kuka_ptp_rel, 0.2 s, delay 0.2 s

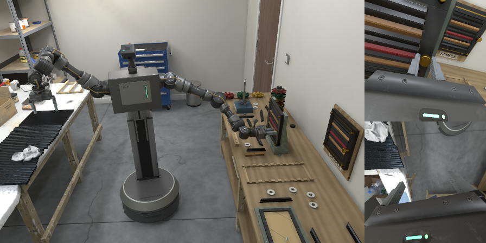R joints -5 140 7 97 -80 49 107, 378 -537 1279, 0 0 -100, 0 100 0, 110. L joints 45 64 -84 46 20 -63 -69, 481 913 957, 18 98 0, 98 -18 2, 26. Torso joints 768. Base. Camera 1985 33 2001, -86 13 -49, 18 98 -5

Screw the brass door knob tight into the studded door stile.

R: PTP_REL {A1 0.04, A2 0.03, A3 0.04, A4 0.06, A5 -0.02, A6 0.01, A7 0.06}
L: PTP_REL {A1 4.62, A2 0.50, A3 -7.21, A4 0.94, A5 -6.35, A6 -0.55, A7 -14.51}
L: GRIP(0.4)
